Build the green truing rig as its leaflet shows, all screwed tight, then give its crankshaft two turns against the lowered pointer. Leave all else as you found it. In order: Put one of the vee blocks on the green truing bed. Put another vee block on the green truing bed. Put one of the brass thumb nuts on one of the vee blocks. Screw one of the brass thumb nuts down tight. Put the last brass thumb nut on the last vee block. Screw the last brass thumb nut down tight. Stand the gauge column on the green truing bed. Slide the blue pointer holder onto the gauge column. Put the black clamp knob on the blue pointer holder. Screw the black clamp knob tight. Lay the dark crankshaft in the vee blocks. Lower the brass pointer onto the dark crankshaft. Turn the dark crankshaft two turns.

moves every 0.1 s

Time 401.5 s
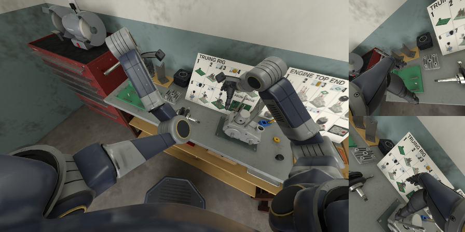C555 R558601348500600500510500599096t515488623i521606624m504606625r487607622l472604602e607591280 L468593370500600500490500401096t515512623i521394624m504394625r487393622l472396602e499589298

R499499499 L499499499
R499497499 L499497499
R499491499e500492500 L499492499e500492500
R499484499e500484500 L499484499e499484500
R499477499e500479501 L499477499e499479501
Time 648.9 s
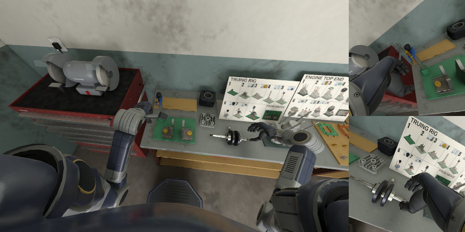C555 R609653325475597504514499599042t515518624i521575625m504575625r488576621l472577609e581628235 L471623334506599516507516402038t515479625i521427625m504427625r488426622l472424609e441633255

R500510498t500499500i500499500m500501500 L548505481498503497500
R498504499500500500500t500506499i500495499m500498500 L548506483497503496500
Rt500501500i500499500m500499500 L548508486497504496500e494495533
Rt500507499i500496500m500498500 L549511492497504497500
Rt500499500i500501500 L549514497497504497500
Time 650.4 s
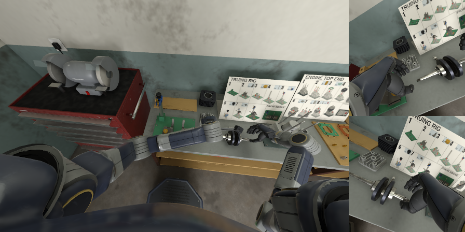C555 R609656325474597503513500599038t515521624i521573625m504574625r488574621l472576609e581628234 L554647330523597499489502401038t515479625i521427625m504427625r488426622l472424609e463618294

L530519502498502497500
L520517501
L509513501500501498500
L501508500
L498504500
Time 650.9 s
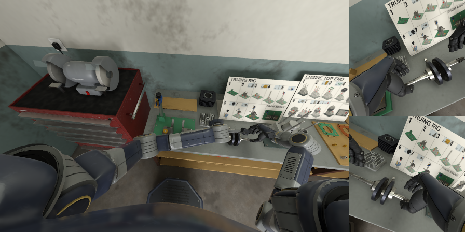C555 R609656325474597503513500599038t515521624i521573625m504574625r488574621l472576609e581628234 L565656330526597497487500401038t515479625i521427625m504427625r488426622l472424609e470616294

L499501500500500500500
hold
hold
hold
L498499499
hold
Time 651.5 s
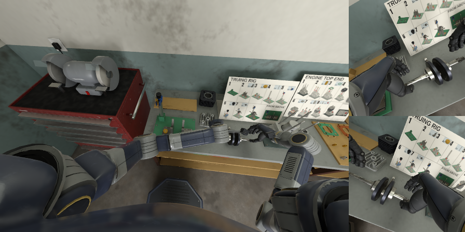C555 R609656325474597503513500599038t515521624i521573625m504574625r488574621l472576609e581628234 L565656330525597497487500401038t515479625i521427625m504427625r488426622l472424609e470616294

R498498499
hold
hold
hold
R499502499 L499502499
R499505500 L499505500
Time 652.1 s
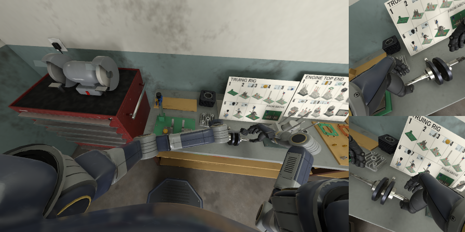C555 R609656325474597503513500599038t515521624i521573625m504574625r488574621l472576609e580628234 L565656331525597497487500401038t515479625i521427625m504427625r488426622l472424609e470617294

R499510500 L499510500
R499514500 L500514500
R499518500 L500518500
R499521500 L499520500
R499521500 L499521499
